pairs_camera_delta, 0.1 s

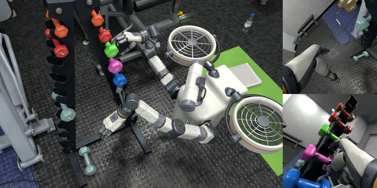R -120 -231 1346, -73 65 21, -50 -30 -81, 64, tips 15 7 124, 23 85 126, 7 86 125, -10 40 64, -22 40 57. L -146 171 1262, -3 56 83, 88 -38 29, 96, tips 15 12 123, 21 -106 124, 4 -106 125, -13 -107 122, -28 -104 102. Camera 1872, 3 -56 -83

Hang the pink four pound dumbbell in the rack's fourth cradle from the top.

R: position x=+36 y=-26 z=+5 rotation rx=+0.1 ry=-2.3 rz=-3.3 thumb thumb_x=+0 thumb_y=+0 thumb_z=+0 index index_x=+0 index_y=+0 index_z=+0 middle middle_x=+0 middle_y=+0 middle_z=+0 ring ring_x=+0 ring_y=+0 ring_z=+2 little little_x=+1 little_y=+0 little_z=+2 | L: position x=+0 y=+0 z=+0
